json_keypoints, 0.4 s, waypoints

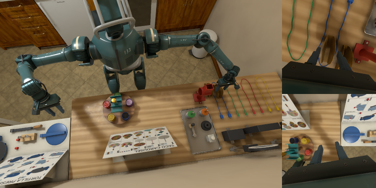R 407 -369 1144, 33 6 -94, 21 -98 1, 41. L 294 745 872, 20 2 -98, 6 -100 -1, 54. Base. Camera 660 87 1920, -36 3 -93, 12 99 -2
{"right": {"points": [367.1, -377.1, 1257.3, 400.3, -339.6, 1144.1, 413.1, -399.0, 1144.5]}, "left": {"points": [270.5, 742.9, 989.8, 296.7, 708.3, 872.0, 292.2, 781.9, 872.4]}, "base": [0.0, 0.0, 0.000]}

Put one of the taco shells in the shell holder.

{"right": {"points": [367.9, -376.9, 1257.0, 401.1, -339.4, 1143.8, 413.9, -398.8, 1144.2]}, "left": {"points": [269.7, 743.7, 963.4, 295.8, 709.0, 845.6, 291.0, 782.5, 846.0]}, "base": [-0.1, 0.0, 0.000]}
